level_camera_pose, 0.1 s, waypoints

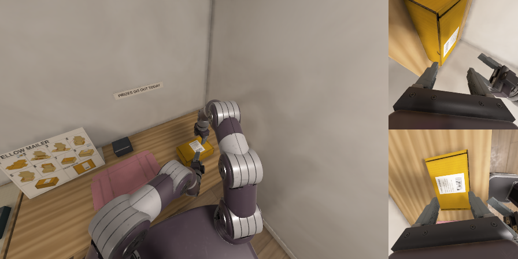R 36 653 567, -9 99 14, 53 16 -83, 70. L 29 712 448, 18 29 94, -20 -93 32, 70. Base. Camera 863, 0 71 71, 100 0 0
R509663392491599514553516417070 L507678362518529594480407532070 B500500500

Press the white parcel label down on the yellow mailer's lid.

L507678362517528594481407531070
